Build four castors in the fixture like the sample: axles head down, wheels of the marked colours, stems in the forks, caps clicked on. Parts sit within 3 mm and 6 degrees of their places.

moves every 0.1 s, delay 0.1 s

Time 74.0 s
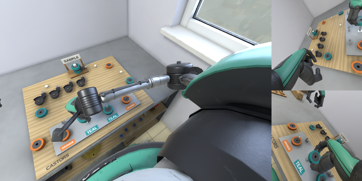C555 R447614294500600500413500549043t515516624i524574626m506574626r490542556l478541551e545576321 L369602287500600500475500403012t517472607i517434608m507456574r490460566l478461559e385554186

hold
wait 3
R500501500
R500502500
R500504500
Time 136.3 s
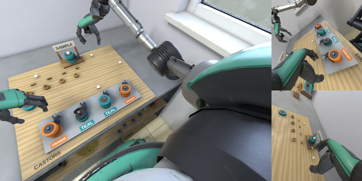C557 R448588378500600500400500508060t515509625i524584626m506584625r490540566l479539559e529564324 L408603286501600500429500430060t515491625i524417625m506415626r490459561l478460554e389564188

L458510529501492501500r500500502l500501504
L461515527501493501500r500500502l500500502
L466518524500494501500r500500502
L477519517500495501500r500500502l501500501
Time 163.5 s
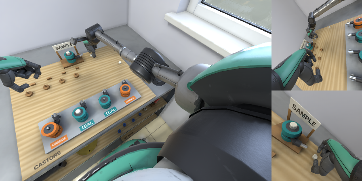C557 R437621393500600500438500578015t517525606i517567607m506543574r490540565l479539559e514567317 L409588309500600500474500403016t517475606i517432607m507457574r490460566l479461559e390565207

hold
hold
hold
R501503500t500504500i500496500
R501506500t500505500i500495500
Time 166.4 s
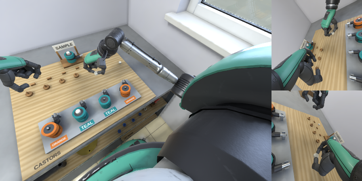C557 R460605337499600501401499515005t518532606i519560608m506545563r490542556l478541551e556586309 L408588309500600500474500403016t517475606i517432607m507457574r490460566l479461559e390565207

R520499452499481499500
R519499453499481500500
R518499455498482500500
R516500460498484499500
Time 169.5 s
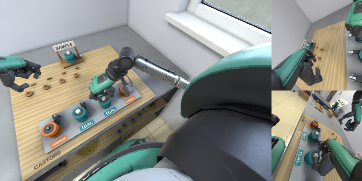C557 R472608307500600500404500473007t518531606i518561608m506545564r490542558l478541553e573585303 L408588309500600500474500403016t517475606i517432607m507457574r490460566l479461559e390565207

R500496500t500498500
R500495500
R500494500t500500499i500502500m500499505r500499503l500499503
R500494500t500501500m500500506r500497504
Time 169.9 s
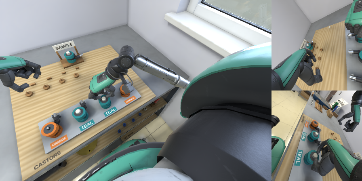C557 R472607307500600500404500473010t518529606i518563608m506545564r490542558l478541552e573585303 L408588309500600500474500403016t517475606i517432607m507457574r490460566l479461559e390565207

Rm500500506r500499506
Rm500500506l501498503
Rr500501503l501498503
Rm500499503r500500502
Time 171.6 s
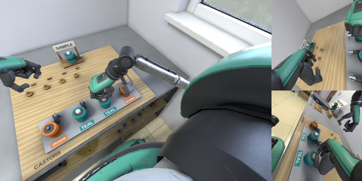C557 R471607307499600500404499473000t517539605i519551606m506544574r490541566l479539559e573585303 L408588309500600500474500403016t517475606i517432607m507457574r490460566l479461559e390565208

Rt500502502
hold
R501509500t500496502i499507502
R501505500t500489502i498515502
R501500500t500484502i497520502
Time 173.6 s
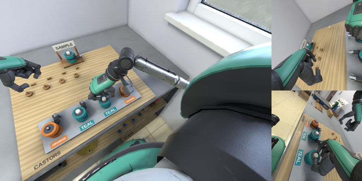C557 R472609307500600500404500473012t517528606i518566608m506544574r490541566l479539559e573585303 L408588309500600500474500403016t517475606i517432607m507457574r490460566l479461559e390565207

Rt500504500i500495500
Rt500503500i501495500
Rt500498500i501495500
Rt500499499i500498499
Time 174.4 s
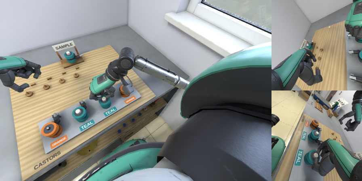C557 R472609307500600500404500473005t518532606i518559607m506544573r490541564l479539558e573585303 L408588309500600500474500403016t517475606i517432607m507457574r490460566l479461559e390565207

R500497499m500500497r500500497l501500498
R500497499i501493497m500500497l500500498
Rt500506498i501493497m500500497r500500497l500500498
Rm500500497l500500498
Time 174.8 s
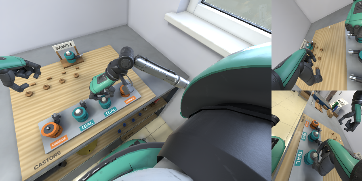C557 R472608307500600500404500473003t518533606i518559608m506544569r490540561l479539555e573585303 L408588309500600500474500403016t517475606i517432607m507457574r490460566l479461559e390565207

Rm500500497r500501497l500501498
hold
Rm500500497l500501498
Rr499501498
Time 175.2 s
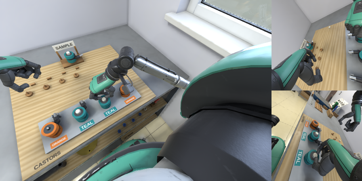C557 R472608307500600500404500473003t518533606i518559609m506544565r490541558l479540553e573585303 L408588309500600500474500403016t517475606i517432607m507457574r490460566l479461559e390565207

hold
Ri501493496m500501499l500501499
hold
R501500500t500503499i501496498 L499500501500499500500
R501501500t500501500i500499500m500499501l500499501 L496500504500497500500
R500501500t500499500i500501500 L490500510500493500500
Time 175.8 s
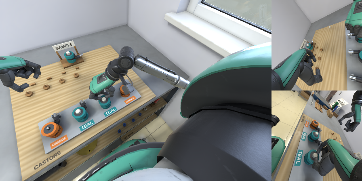C557 R472608307500600500404500473004t518533606i518559609m506545563r490542556l478541551e573585303 L408588309500600500475500403016t517475606i517432607m507457574r490460566l479461559e390565207

Rt500498500i500502500 L483501517500487500500
R500498500t500497500i500503500 L477502521500484500500
R501493500t500496501i499504500l501500500 L475504523500482500500
R501486503t500493500i499509499m500500504r500500503l501499502 L475506524501481501500
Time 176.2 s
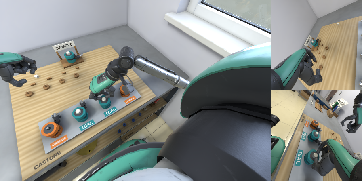C557 R472608307500600500404500473005t518532606i518560609m507544564r490542556l478540552e573585303 L403589314500600500488500401016t517475606i517432607m507457574r490460566l479461559e391565212

R501478507500501500500t499495500i499507499m500500506r500499504l501499504 L475508524501481501500
R502473517500503500500m500499507r501497505l500499503 L475510523501482501500
R504473530500506500500m500500506r500499506l500500505 L475512523500482501500
R506477540500508499500m500500504 L474515524500481501500
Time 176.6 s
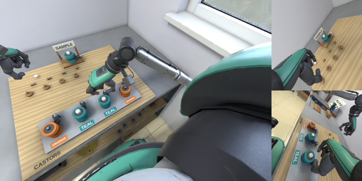C557 R472599310500600500403500475016t517525607i517569608m507543569r490541560l478539555e571583306 L391592325500600500518500402016t517475606i517432608m507457574r490460566l479461559e393565220

R507482545500509500500m500501503l501500504 L474518525501481501500
R508486547500509500500r500500502 L475524524501481501500e511498522
R508488548500510500500 L475530523501482501500
R507490549501510500500r500500501 L477534521501483501500
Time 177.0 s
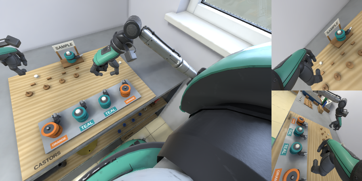C557 R475591328500600500401500487016t517525607i517569608m506544574r490540565l479539559e571578311 L380601335500600499544499410016t517475606i517432608m507457574r490460566l479461559e398564230

R507494549501510500500 L481540517501486501500
R507496546500509500500 L487537512501491501500
R506497540500508500500 L493529506501495501500
R505498530501506500500 L498518502
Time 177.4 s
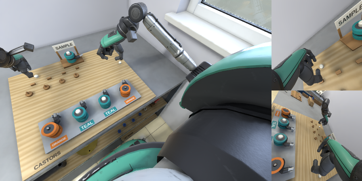C557 R479588349500600499400500502016t517525607i517569608m506544574r490540566l479539560e569575315 L372616342500600499560499420016t517475606i517432608m507457574r490460566l479461559e405565240

R503499520501504500500 L500511500
R502499511501502500500 L500505500
hold
hold
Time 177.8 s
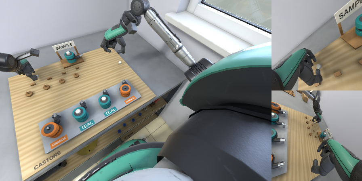C557 R480588358500600499400500508016t517525607i517569608m506544574r490540566l479539560e567573317 L371622342500600500562500421016t517475606i517432608m507457574r490460566l479461559e407566241

hold
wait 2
L500502499t501495500i501505500
L501505499
L501506499i500505500
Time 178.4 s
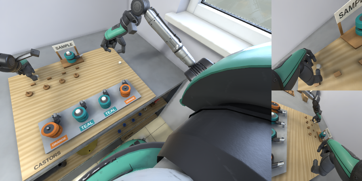C557 R480588359500600500400500508016t517525607i517569608m506544574r490540566l479539560e567573317 L371623342499600500562500421015t517474606i517432608m507457574r490460566l479461559e407566241

L500505500i500505500
L500503500t500499500i500505500
Lt500498500i501505500
Lt500497500i501505500
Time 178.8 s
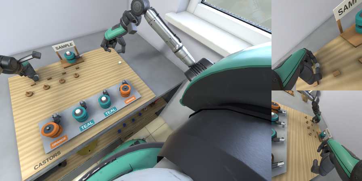C557 R480588359500600500400500508016t517525607i517569608m506544574r490540566l479539560e567573317 L371625342499600500562500421007t518470607i518438608m507457574r490460566l479461559e408567241

Lt500500499i500501499
L500501500t500498498i500503498m500500498r500500498l500500499
L500501500t500497497i500504497m500500497r500500497l501500497
L500496499t501496498i501503498m500500497
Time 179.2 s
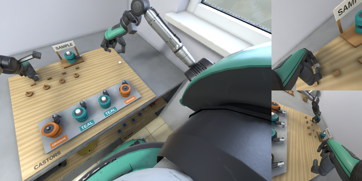C557 R480588359500600500400500508016t517525607i517569608m506544574r490540566l479539560e567573317 L371625342499600500562500421006t517469606i518441608m507457574r490460566l479461559e408567241

L501491498500501500500t500496499i501505498m500500497r500500497
L507482491500504500500m500500497r500500497l500500497
L514476482500508500500m500500497
L521475472500513499500t500497498m500500497r499500497
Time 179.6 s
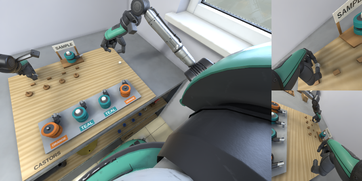C557 R480588359500600500400500508016t517525607i517569608m506544574r490540566l479539560e567573317 L373621341499600500560500420005t518468606i518440608m507457570r491460562l479461556e405567238

L527478465499517499500m500500497r499500497l500499498e477504457
L530483461499519499500
L530487461499519499500m500500497r500499498l500499498
L530489462499519499500
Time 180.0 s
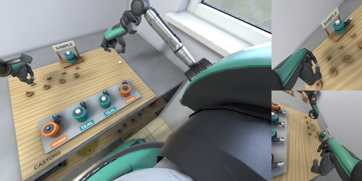C557 R480588359500600500400500508016t517525607i517569608m506544574r490540566l479539560e567573317 L383611328499600501541501409004t518468606i518440608m507457566r490460559l479460553e396570221

L530490462499519499500
L530493462499519499500m500499499r500499499l500499499
L529494462499519499500
L529494462499519499500
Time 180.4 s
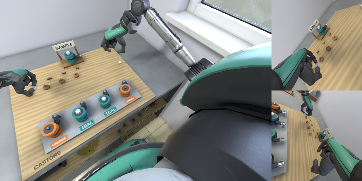C557 R480588359500600500400500508016t517525607i517569608m506544574r490540566l479539560e567573317 L394607314499600500518501402004t518468606i518440608m507457564r490459558l478460552e392569204

L530495462499519498500m500499499r500499499l500499499
L530497462499519498500
L529497462499519499500e495483469
L529498462499519499500
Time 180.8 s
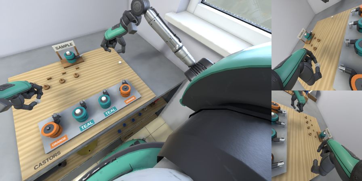C557 R480588359500600500400500508016t517525607i517569608m506544574r490540566l479539560e567573317 L408605296499600500488500401005t518468606i518440608m507455563r490458556l478458551e390565190

L529499462500519499500
L528500464500518499500
L524499469499515499500
L518500477499511499500
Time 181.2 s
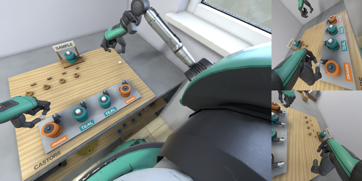C557 R480588359500600500400500508016t517525607i517569608m506544574r490540566l479539560e567573317 L420605281499600501462500408005t518468606i518440608m507455563r490458556l478458551e389558178

L511501486500507499500
L505502494
L501502498
L500501500
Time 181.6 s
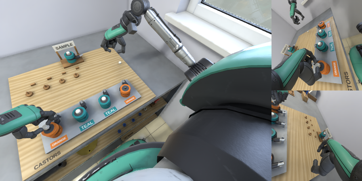C557 R480588359500600500400500508016t517525607i517569608m506544574r490540566l479539560e567573317 L425605274499600501452500412005t518468606i518440608m507455563r490458556l478458551e389554174

hold
L500500500
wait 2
L500501501
L500502501
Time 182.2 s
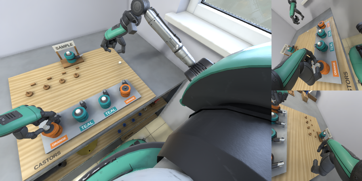C557 R480588359500600500400500508016t517525607i517569608m506544574r490540566l479539560e567573317 L425606274500600500452500413005t518468606i518440608m507455563r490458556l478458551e389554174

L500503501
L500504500
L500504500
L500505500
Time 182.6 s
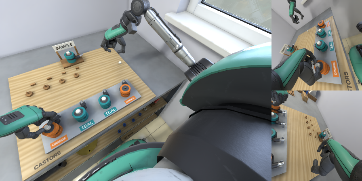C557 R480588359500600500400500508016t517525607i517569608m506544574r490540566l479539560e567573317 L425607274500600500452500413005t518468606i518440608m507455563r490458556l478458551e389555174

L500504500
R500500500 L500503500
hold
hold
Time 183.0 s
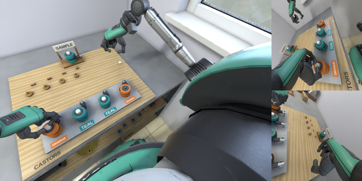C557 R480588359500600500400500508016t517525607i517569608m506544574r490540566l479539560e567573317 L425608275500600501452500412005t518468606i518440608m507455563r490458556l478458551e389555174

hold
Lt500499500i501503499
L500502499t499500500i500501500
L500501499t500501500i500499500
L500500500t500502500i500498500
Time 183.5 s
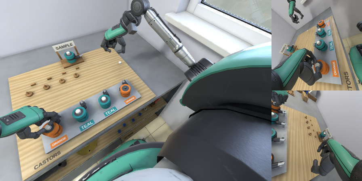C557 R480588359500600500400500508016t517525607i517569608m506544574r490540566l479539560e567573317 L425608275500600500452500412005t519468606i519440608m507455563r490458556l478458551e389555174

L500498500t500503501i499497500
L500495500
L500494500t500502500
L500494500t500500499i500499500m500501505r500500503l501502504
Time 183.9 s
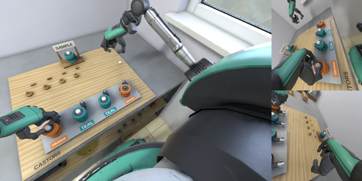C557 R480588359500600500400500508016t517525607i517569608m506544574r490540566l479539560e567573317 L425607274500600500452500413010t518471607i518437608m507455563r490458556l478458551e389555174

Li500499500m500501506r500501504l500501503
Lt499499500m500500507r500502507l501502506
Lm500500506
Lm500500505r500500504l500501502
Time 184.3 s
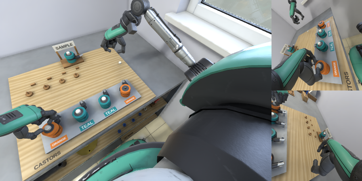C557 R480588359500600500400500508016t517525607i517569608m506544574r490540566l479539560e567573317 L425606274500600500452500413010t518471606i518436608m507456568r490459560l478460554e389555174

Lt500497500i501503500m500501504r500500504l500501503
L500499500t500495500i501505500
Li500505500
Li500505500
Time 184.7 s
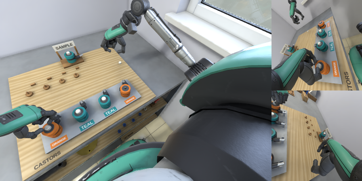C557 R480588359500600500400500508016t517525607i517569608m506544574r490540566l479539560e567573317 L425606274500600500452500412007t518469606i518437608m507456573r490460565l478461558e389555174

L501501500i500505500
L501503500t500499500i501505500
L500506499t500498500i501505500
L500508499t500497500i501505500
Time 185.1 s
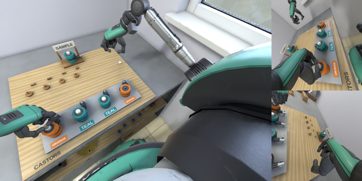C557 R480588359500600500400500508016t517525607i517569608m506544574r490540566l479539560e567573317 L425606275500600500452500413000t518465606i518443608m507457574r490460566l478461559e389555174

L500510499t500497500
L499511499t500497501
hold
L499510498t500498501
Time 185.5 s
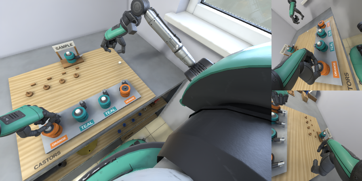C557 R480588359500600500400500508016t517525607i517569608m506544574r490540566l479539560e567573317 L425607275500600501452501412000t517462605i520449606m507457574r490460566l478461559e389556174

Lt500498501
hold
Lt500498502
L498509498t500503502i498492502
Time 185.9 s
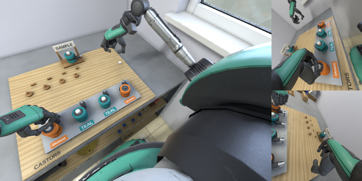C557 R480588359500600500400500508016t517525607i517569608m506544574r490540566l479539560e567573317 L425607275500600501452501412000t517461605i520449606m507457574r490460566l478461559e389556174

L498504498t500510503i497485502
L499500498499501500500t501513501i497480501
L500497499t501516502
L500497499t501514503i500496500
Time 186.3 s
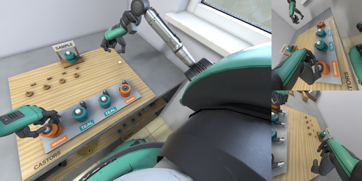C557 R480588359500600500400500508016t517525607i517569608m506544574r490540566l479539560e567573317 L425607275500600500451500413009t517469605i517433608m507457574r490460566l478461559e389555174

Lt500505501i500503500
L500501500t499498500
L500504500t499495499
L500506500
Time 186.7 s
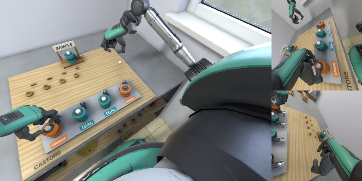C557 R480588359500600500400500508016t517525607i517569608m506544574r490540566l479539560e567573317 L425607275500600500451500413016t517476607i517433607m507457574r490460566l478461559e389555174

L500505500
L500503500t500499500
hold
hold
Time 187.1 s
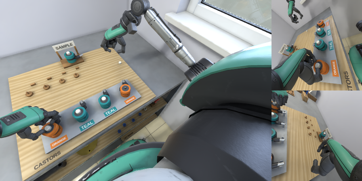C557 R480588359500600500400500508016t517525607i517569608m506544574r490540566l479539560e567573317 L425609275500600500451500413012t517472606i517434607m507457574r490460566l478461559e389556174

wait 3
Lt500496500i500504500
hold
Li500505500
Lt500497500i500505500
hold
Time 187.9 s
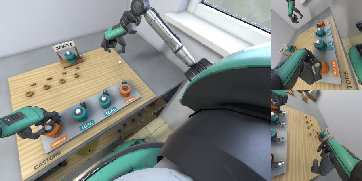C557 R480588359500600500400500508016t517525607i517569608m506544574r490540566l479539560e567573317 L425609275500600500451500413007t517469606i518437607m507457574r490460566l478461559e389556174

Lt500503500i500505500
Lt500501499i500501499r500500499
Lt501497498i501503498m500500498r500500497l501499498
Lt501493497i501503497m500500497
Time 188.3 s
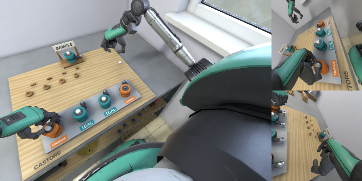C557 R480588359500600500400500508016t517525607i517569608m506544574r490540566l479539560e567573317 L425609275500600500451500413007t517471606i518441608m507457574r490460566l478461559e389556174

Lm500500497r500500497l501499497
Lt501494498i501506498m500500497r500500497
L501498500m500500497l500500498
L500497500t500495498m500500497r500500497l500500498
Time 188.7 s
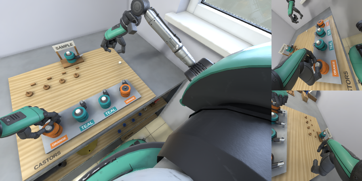C557 R480588359500600500400500508016t517525607i517569608m506544574r490540566l479539560e567573317 L425609275500600500451500413004t518467606i518440607m507457571r490460563l479460556e389556174

Lm500500497r500500497l500500498
L500498500
Lm500500497r500499497l500499498
hold
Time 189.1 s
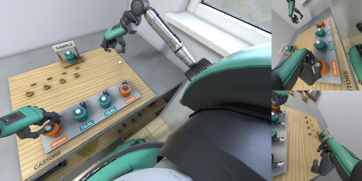C557 R480588359500600500400500508016t517525607i517569608m506544574r490540566l479539560e567573317 L425608274500600500451500413004t518468606i518440608m507457567r491460559l479460554e389556174

Lm500500497l500499498
Lm500499498r499499498
hold
hold
R501500503500502500500 L500501500t500497498i500503498
